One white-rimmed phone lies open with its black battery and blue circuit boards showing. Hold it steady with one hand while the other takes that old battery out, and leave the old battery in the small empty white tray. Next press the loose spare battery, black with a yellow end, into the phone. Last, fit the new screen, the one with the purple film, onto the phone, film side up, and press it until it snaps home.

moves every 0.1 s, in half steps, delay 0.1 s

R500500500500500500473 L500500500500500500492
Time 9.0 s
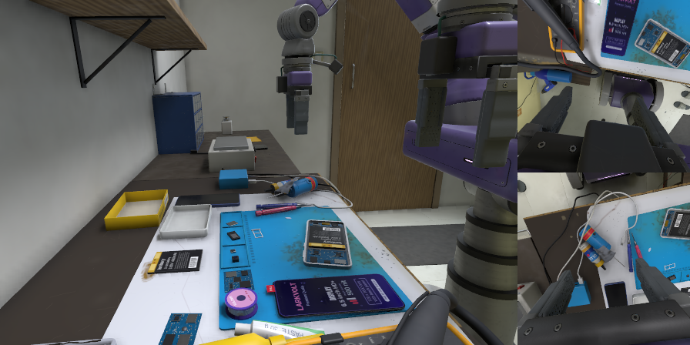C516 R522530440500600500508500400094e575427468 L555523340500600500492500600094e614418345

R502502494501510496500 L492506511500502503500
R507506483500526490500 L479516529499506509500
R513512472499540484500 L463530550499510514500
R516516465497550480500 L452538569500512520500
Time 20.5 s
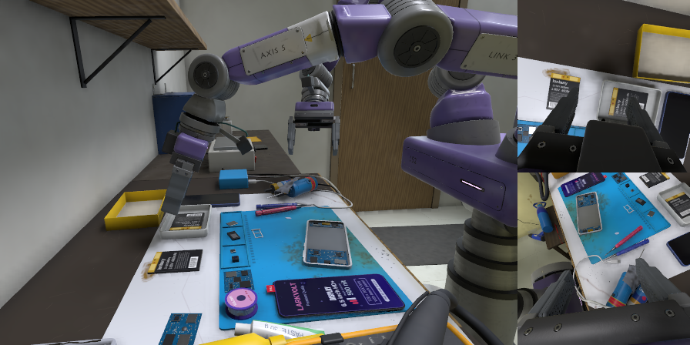C516 R531543436488574434402500519094e581441497 L460554380463593497492500600075e554485370

L505520425
L503526455
L503518480
hold
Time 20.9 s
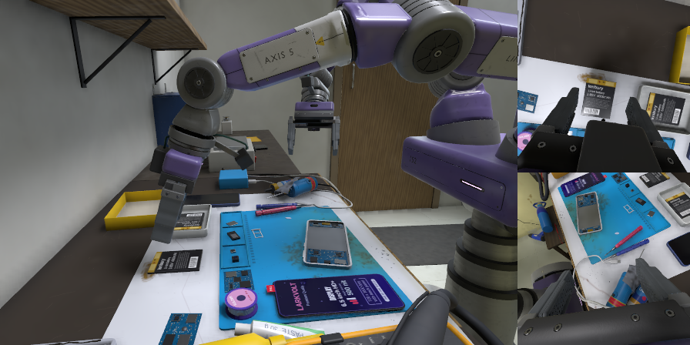C516 R531543436488574434402500519094e581441497 L461558366466594498493500600075e554488365

hold
hold
hold
hold
L499522502
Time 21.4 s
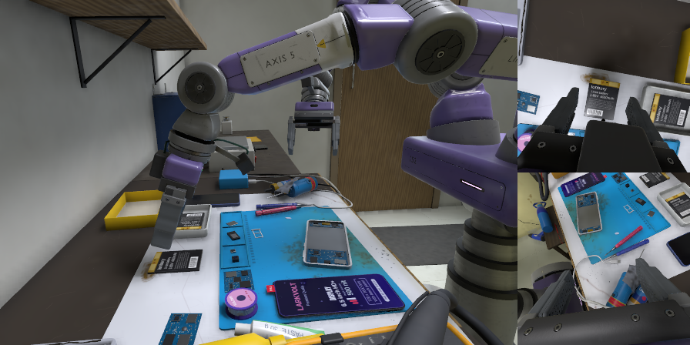C516 R531543436488574434402500519094e581441497 L461558366466594497492500600075e555488365

L498542503
L499550502
L497540500
L500532500
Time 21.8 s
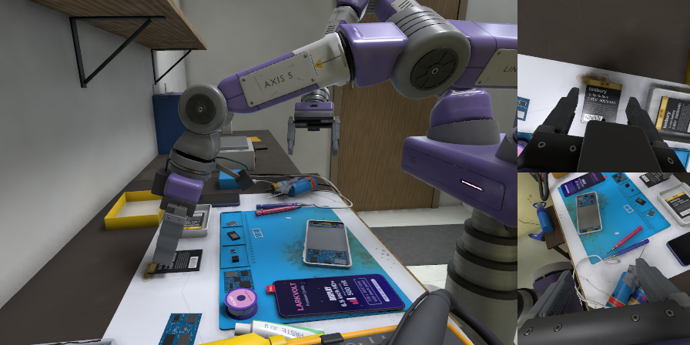C516 R531543436488574434402500519094e581441497 L461567366466594497492500600075e554495366

L500522500
L498512499
L500504500
hold
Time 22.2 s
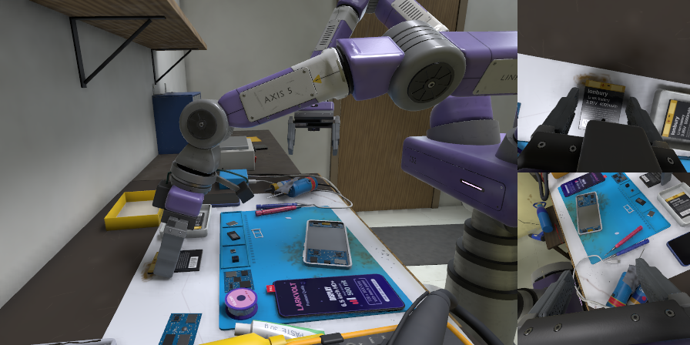C516 R531543436488574434402500519094e581441497 L461570366466594498492500600075e553497366

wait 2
L500500500500500500460
L500500500500500500460
L500500500500500500460
hold
L500500500500500500460
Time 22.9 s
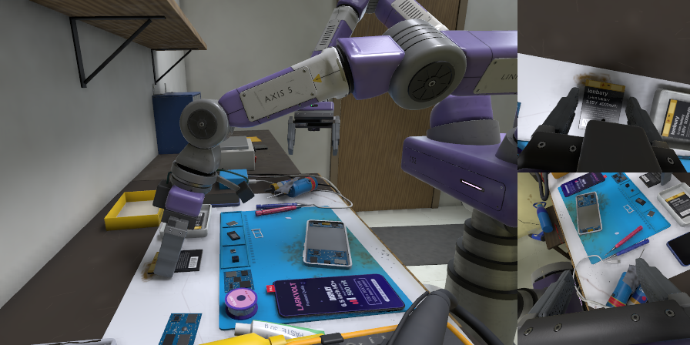C516 R531543436488574434402500519094e581441497 L461570366466594497492500600062e553497366

L500500500500500500490
L500498500500500500490
L500492500500500500490
L500482500
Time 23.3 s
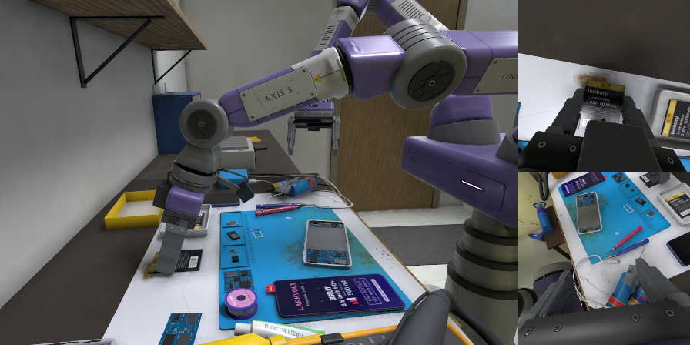C516 R531543436488574434402500519094e581441497 L461570366466594497492500600061e553496366

L500472500
L500468500
L500472500
L499482502
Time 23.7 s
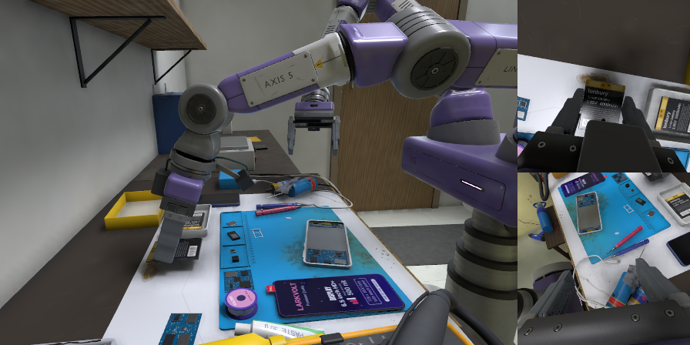C516 R531543436488574434402500519094e581441497 L461564366466594497492500600061e554492366

L499492502
L500498500
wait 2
L513476502
L531456508500496500500
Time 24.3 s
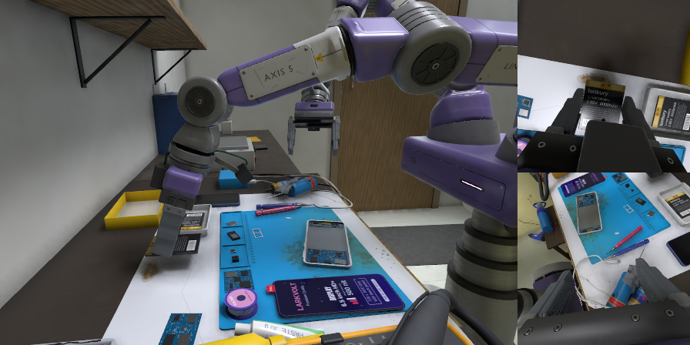C516 R531543436488574434402500519094e581441497 L461562367466594497492500600061e554488365

L553452512500482500500e528398476
L572470513501464498500e533398492
L588484515501450498500e537398517
L603494518501438498500e536406539
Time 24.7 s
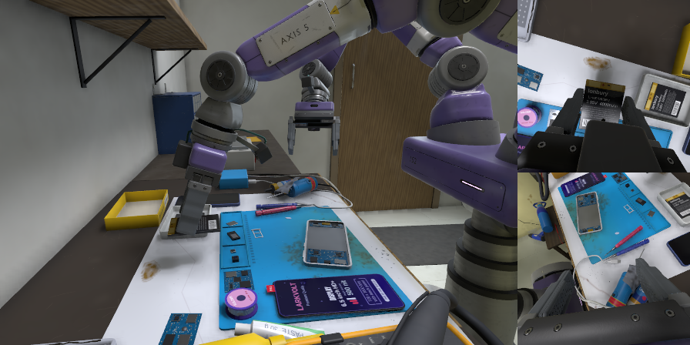C516 R531543436488574434402500519094e581441497 L473554369466594491474500597061e562466363

L610500518500432497500
L611500517500430497500
L611502517500430497500
L610500518498430499500
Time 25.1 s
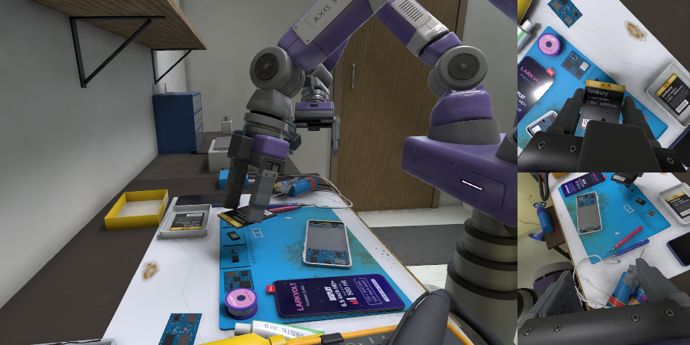C516 R531543436488574434402500519094e581441497 L497554373475594477431499573061e569450375

L609502520498432499500
L606506521500434497500
L591526517500446497500
L571546515500462500500
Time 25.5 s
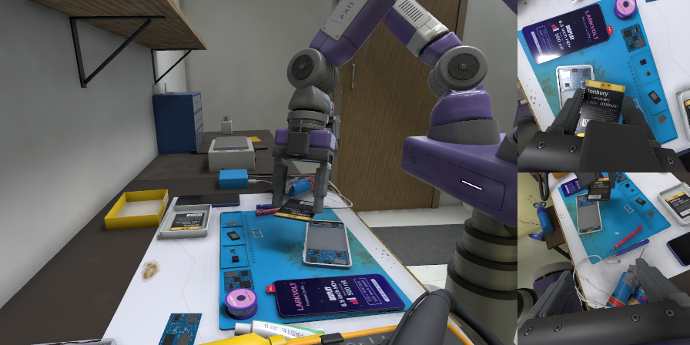C516 R531543436488574434402500519094e581441497 L519554377489594468405500531061e575444386

L546554511500480500500
L522550506
L509532501
hold
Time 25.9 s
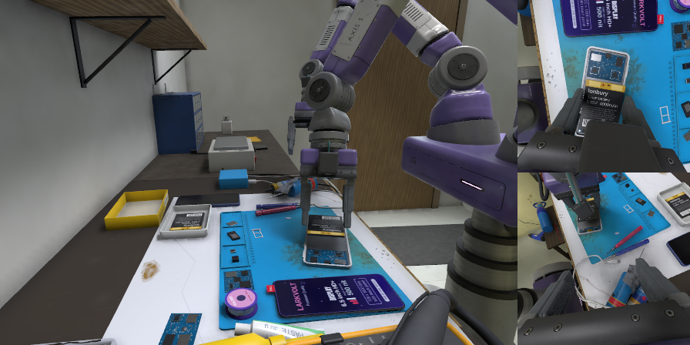C516 R531543436488574434402500519094e581441497 L528565379493594467402500519061e573448392

L502500501
hold
hold
L500504500
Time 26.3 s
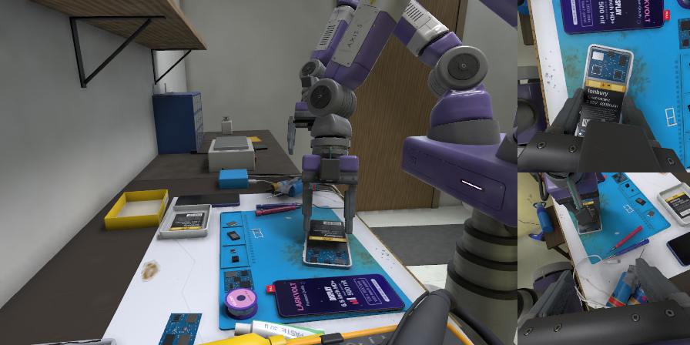C516 R531543436488574434402500519094e581441497 L528566379493594467402500519061e573448392

L500506500
L500508500
L500508500
L500508500
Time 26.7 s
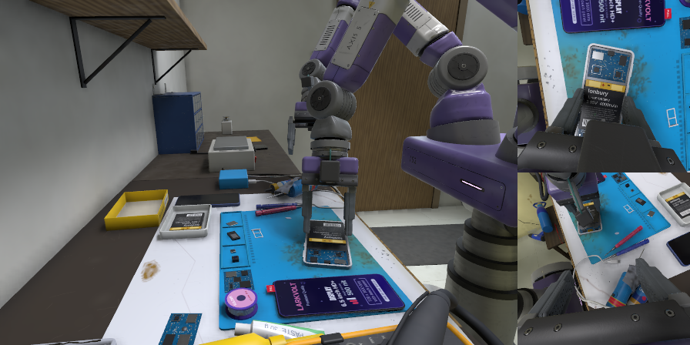C516 R531543436488574434402500519094e581441497 L528567379493594467402500519061e572449392

L500506500
L500504500
hold
hold
L500500500
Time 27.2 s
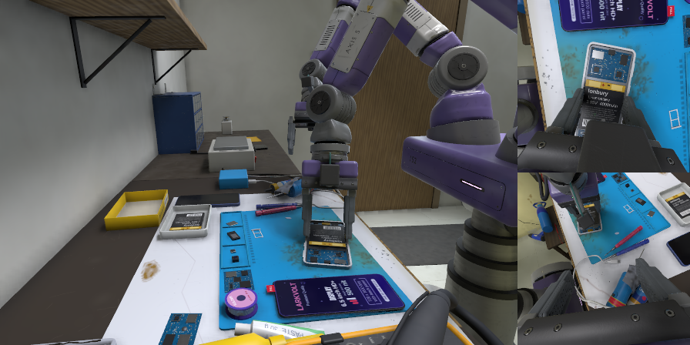C516 R531543436488574434402500519094e581441497 L528568379493594467402500519061e571449392

L500498500500498500510
L500498500500500500507
L500500500500500500500
L500500500e499500492
hold
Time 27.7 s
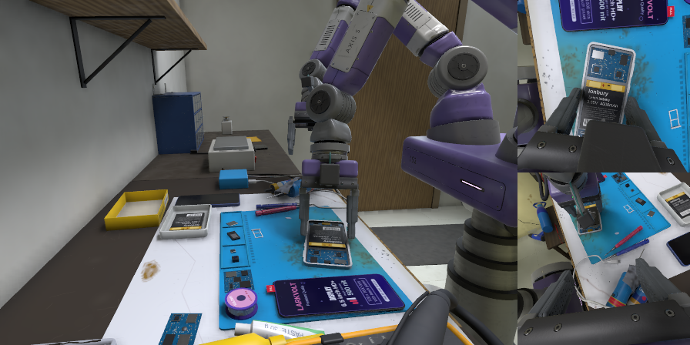C516 R531543436488574434402500519094e581441497 L528568379494594467402500519071e571449392

L498496499
L500492500
L500494500500500500466
L500498500
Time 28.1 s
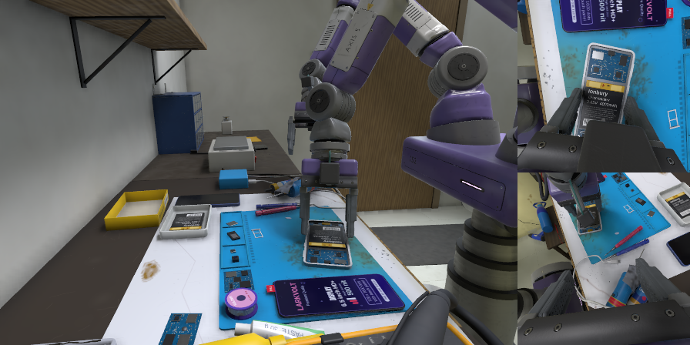C516 R531543436488574434402500519094e581441497 L528567379493594467402500519061e572449391

hold
hold
hold
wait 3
L500504500
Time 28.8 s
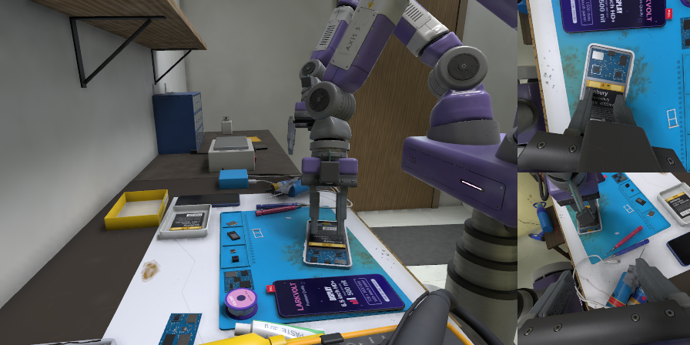C516 R531543436488574434402500519094e581441497 L528567379494594467402500519034e572449391

L500514500
L500518500
L500518500
hold
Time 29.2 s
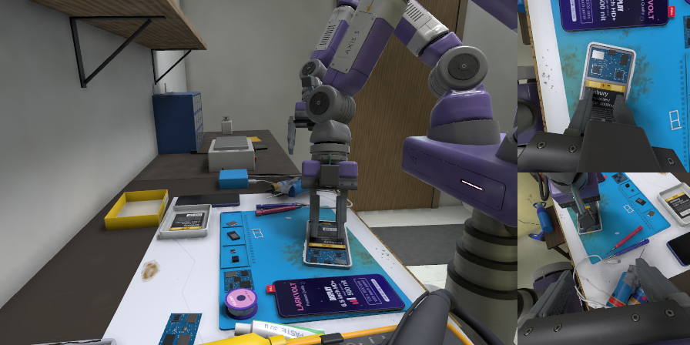C516 R531543436488574434402500519094e581441497 L528568379493594466402500519034e571450392

hold
L499514502
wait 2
L499488502
L500460500501502498540
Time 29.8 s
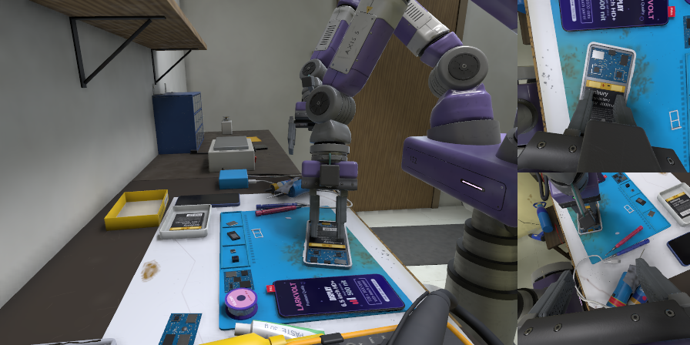C516 R531543436488574434402500519094e581442497 L528568379494594466402500519034e572449391

L498436489503512500540
L496432478507526500540
L493454462511542495540
L489480450513554492535
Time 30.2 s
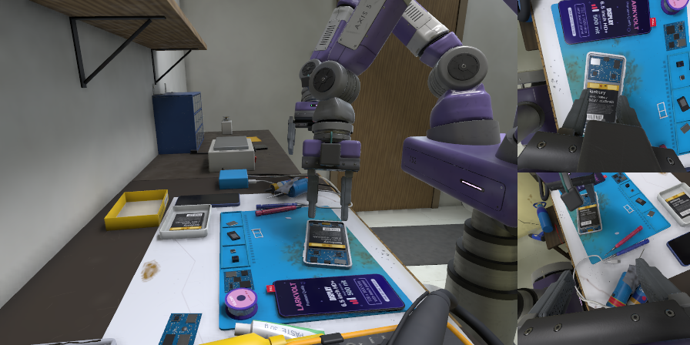C516 R531543436488574434402500519094e581441497 L527556376490595471405499532058e579440380

L490496443514562491500
L491500444514564491500
L491502444514564488500
L492502442512566487500
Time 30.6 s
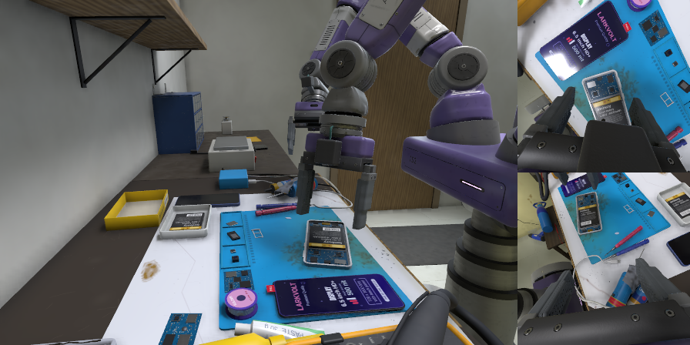C516 R531543436488574434402500519094e581441497 L526555364487598487429500571086e581441359

L494502441511566485500
L495504442508564486500
L494506444506560485500
L494510446505554486500
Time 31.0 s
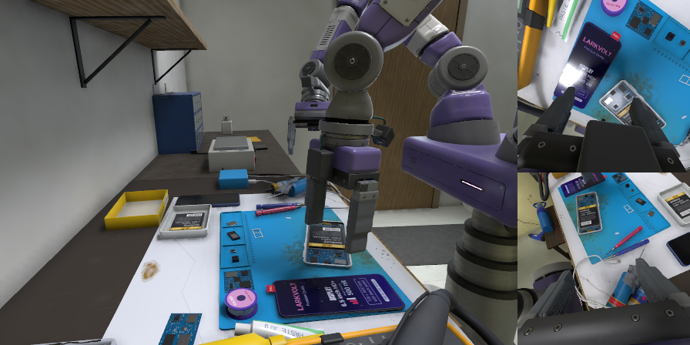C516 R531543436488574434402500519094e581441497 L524555351494600498470500595086e582447343

L496518455501536491500
L498522466501518496500
L499516482498508499500
hold
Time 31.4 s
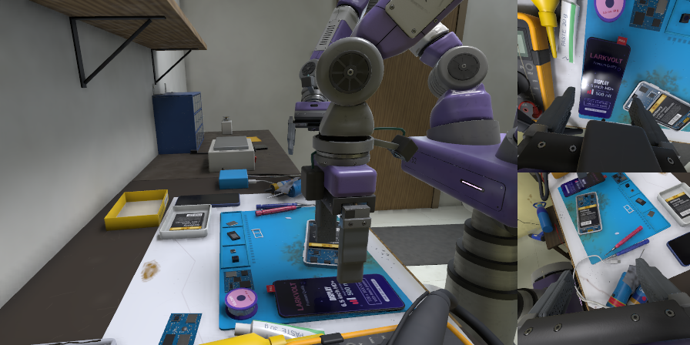C516 R531543436488574434402500519094e581441497 L523559342500600501492499600086e581453339

L500500500500500500500
hold
hold
L500520500
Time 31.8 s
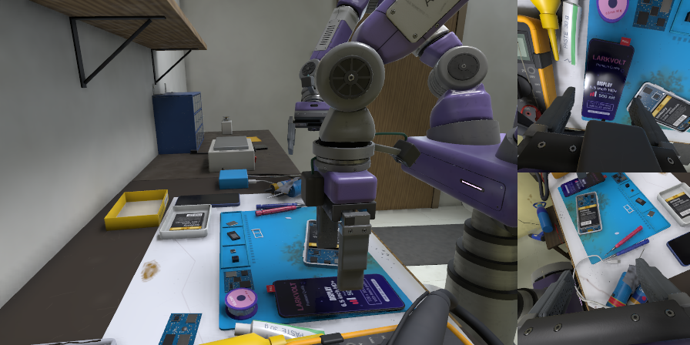C516 R531543436488574434402500519094e581441497 L523559342500600501493499600086e581453339

L499540502
L499548502
L499542502
L500530500
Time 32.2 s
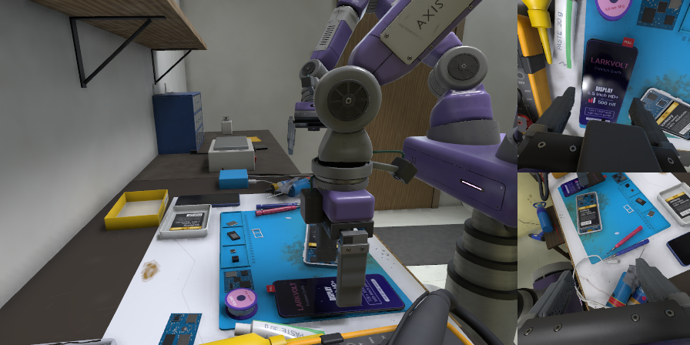C516 R531543436488574434402500519094e581441497 L523567342500600501493499600086e577458338

L500520500
L500512500
hold
hold
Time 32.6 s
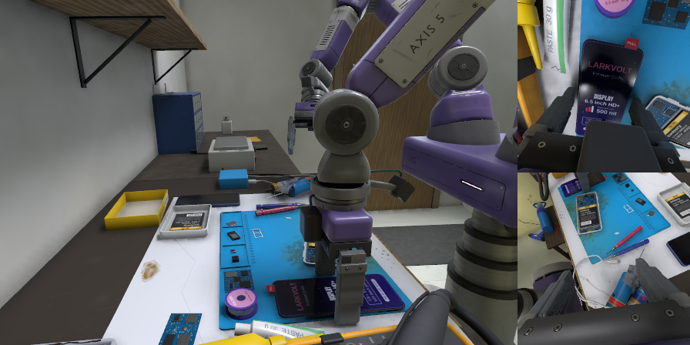C516 R531543436488574434402500519094e581441497 L523571342500600500493500600086e576459338

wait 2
L500498500500500500460
L500498500500500500460
L500500500500500500460
hold
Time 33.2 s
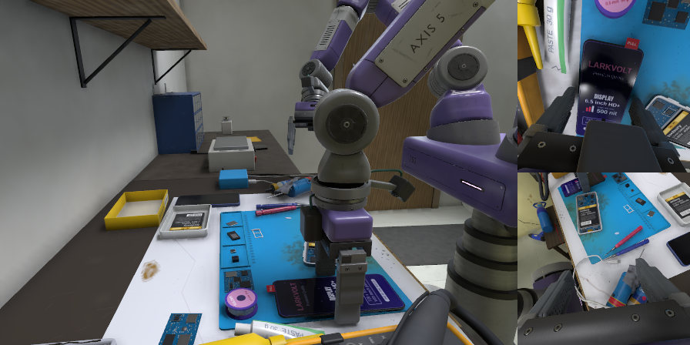C516 R531543436488574434402500519094e581441497 L523571342500600500493500600085e576459338

hold
L500500500500500500490
L500498500500500500490
L500492500500500500490
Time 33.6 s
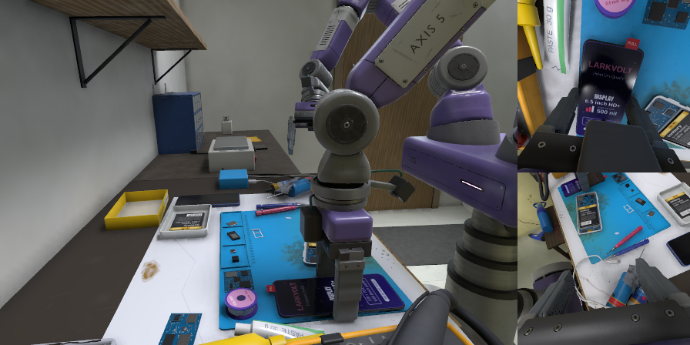C516 R531543436488574434402500519094e581441497 L523571342500600501493499600074e576459338

L500484500e509494494
L500474500
L500468500
L500472500
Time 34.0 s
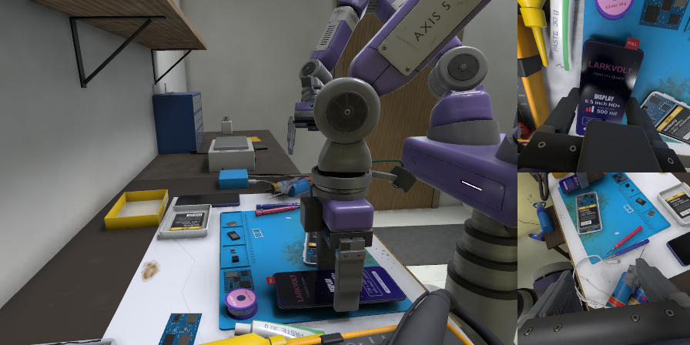C516 R531543436488574434402500519094e581441497 L523566342500600500493500600074e578457338

L498482499
L498492499
hold
hold
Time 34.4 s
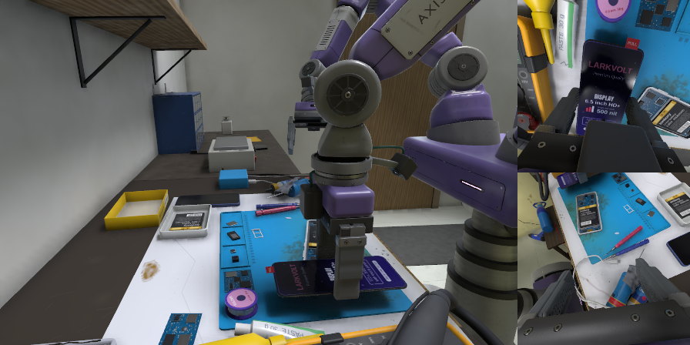C516 R531543436488574434402500519094e581441497 L523563342500600501493499600074e579455338

L499478514
L497460528500494500500
L494460542500480500500
L495472551500462500500
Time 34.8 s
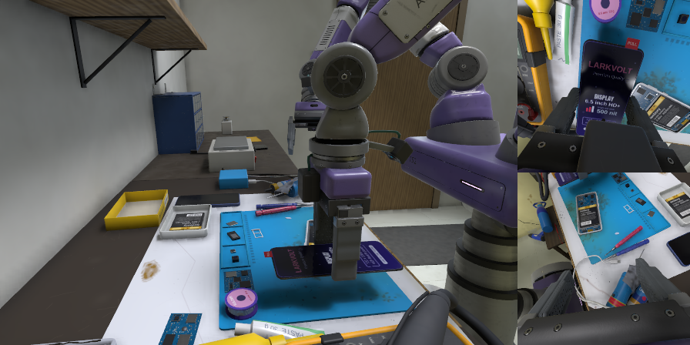C516 R531543436488574434402500519094e581441497 L522557348500600501486499599074e580451341

L496486554498448499500
L494494555500440500500
L493498557500436500500
L494500555500436500500
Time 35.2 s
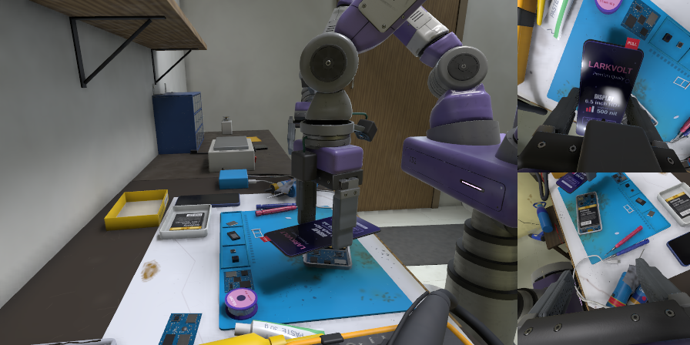C516 R531543436488574434402500519094e581442497 L521555359500600500446500584074e578448350

L494500555500436500500
L493500554500436500500
L493502554500436500500
L494506555500438500500
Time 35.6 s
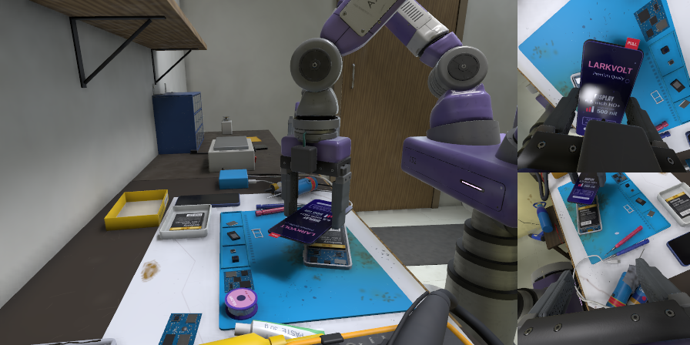C516 R531543436488574434402500519094e581441497 L520555371500600500413500550074e575447360

L494514552500446500500e483506537
L494524545500458500500
L495532531500476500500
L497534520
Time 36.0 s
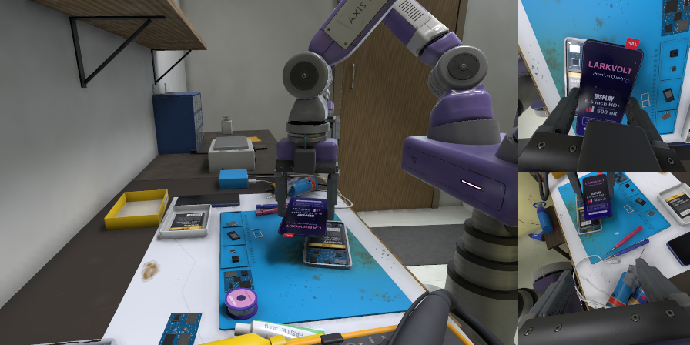C516 R531543436488574434402500519094e581441497 L518560381500600500402500520074e571450367

L500522510502498501500
L500508503
hold
L500500500
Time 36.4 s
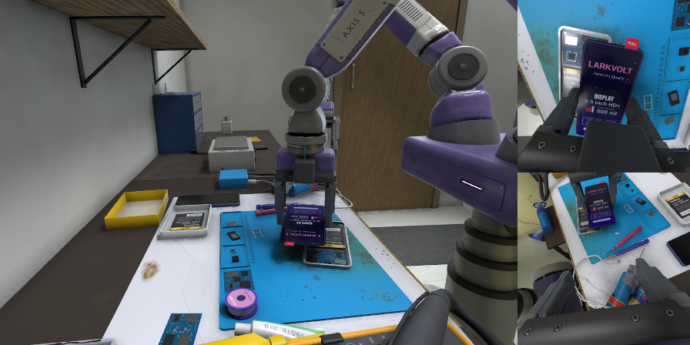C516 R531543436488574434402500519094e581441497 L518563382500600501402500519074e569451368

L504502498
L519506491
L536512484
L542514483
L536514484
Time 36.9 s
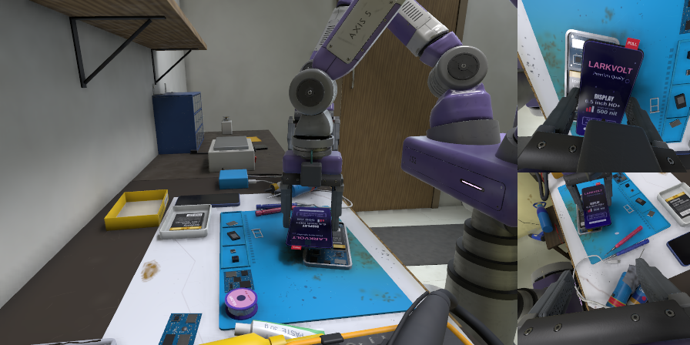C516 R531543436488574434402500519094e581441497 L524565380500600501402500519074e571449367

L524514490
L512514494
L504512498
L501510498
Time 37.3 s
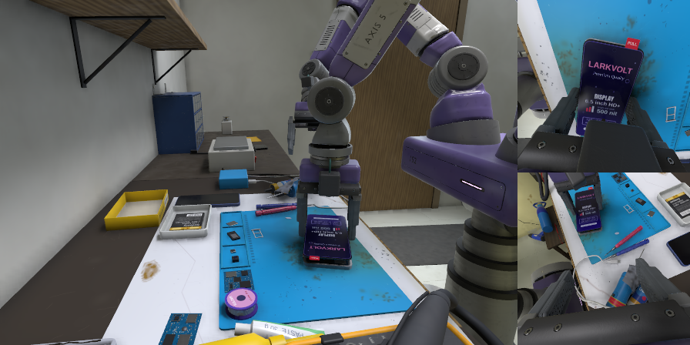C516 R531543436488574434402500519094e581441497 L528568378500600501402500519074e571449366

L500508500
L500506500
L499504502
L499504502500500500500
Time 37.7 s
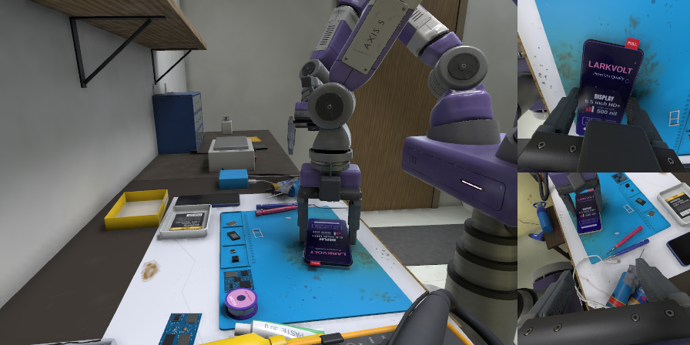C516 R531543436488574434402500519094e581441497 L528569378500600500402500519074e571450366

hold
hold
L500504503
L501502506
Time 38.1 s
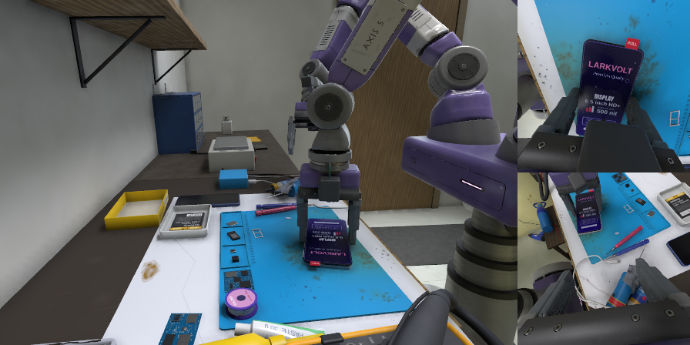C516 R531543436488574434402500519094e581441497 L528569378500600500402500519074e571450367

L502502504
L504502501
L504502498
L502502497
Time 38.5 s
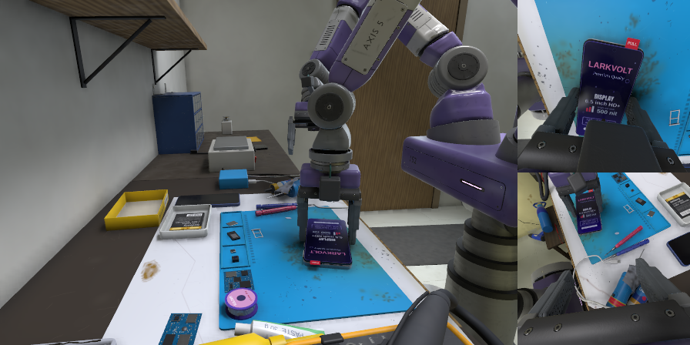C516 R531543436488574434402500519094e581441497 L528569378500600500402500519074e571450367

L501502496
L499502494
L497502498
L496502499
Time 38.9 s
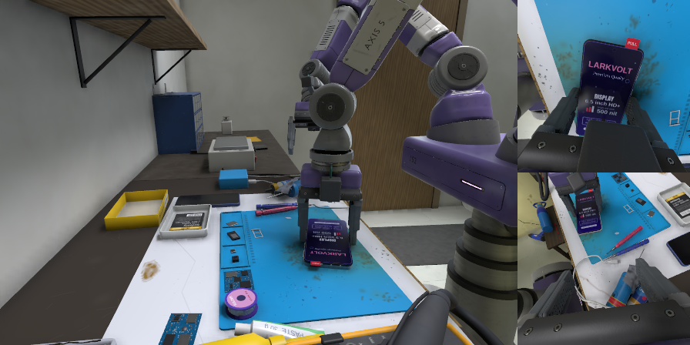C516 R531543436488574434402500519094e581441497 L528569378500600500402500520074e571450366

L496502502
L495502504
L499502504
L501502506
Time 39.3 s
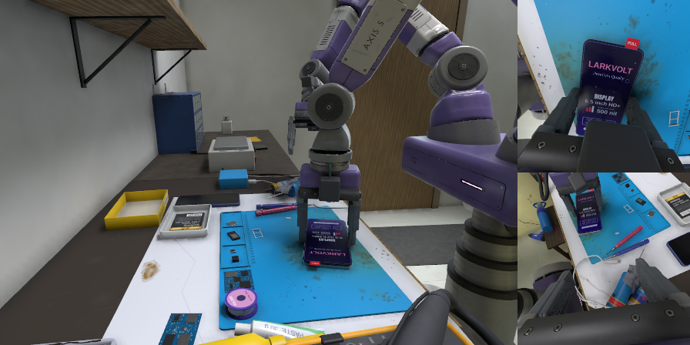C516 R531543436488574434402500519094e581441497 L528569378500600500402500519074e570450367

L500502503
L501502498
hold
hold
L504502498
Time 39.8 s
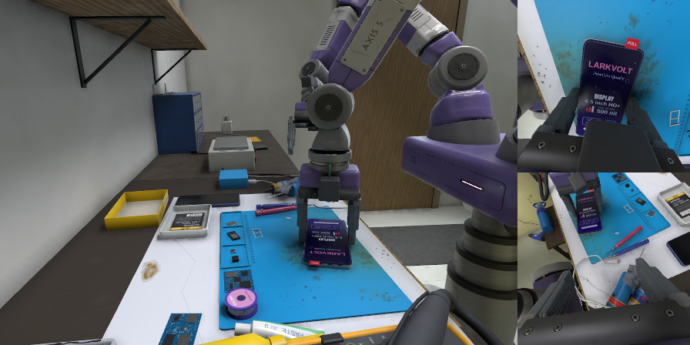C516 R531543436488574434402500519094e581441497 L528569378500600500402500519074e570450367

hold
L501502498
L496502499
L497502500
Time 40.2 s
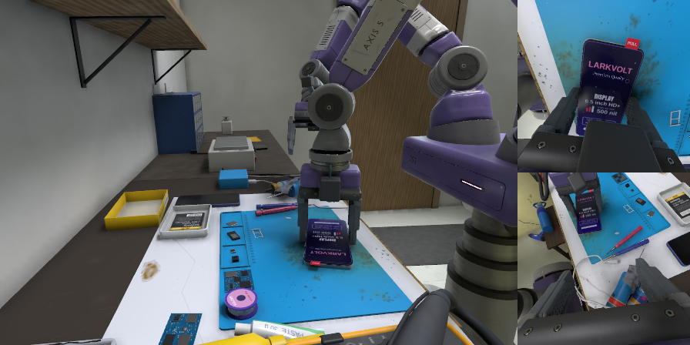C516 R531543436488574434402500519094e581441497 L528569378501600500402501519074e570450367

L500502500
L500502503
hold
L500502500
L498502496
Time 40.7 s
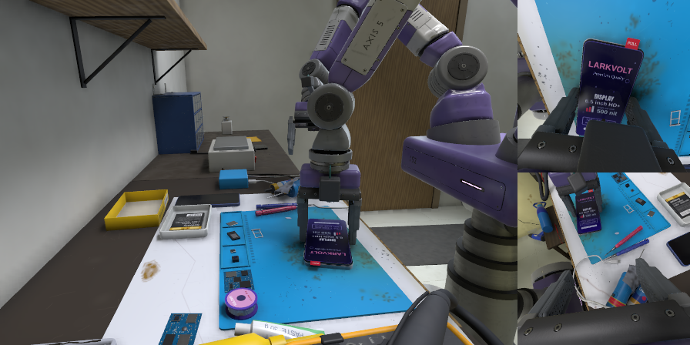C516 R531543436488574434402500519094e581441497 L528569378500600500402500519074e570450367

L500502497
L500502500
hold
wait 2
L499502504
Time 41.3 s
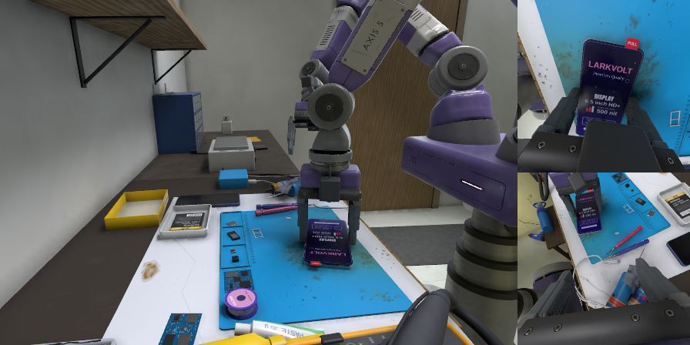C516 R531543436488574434402500519094e581441497 L528569378500600500402500519074e570450367

hold
L502502504
L503502502
L503502500
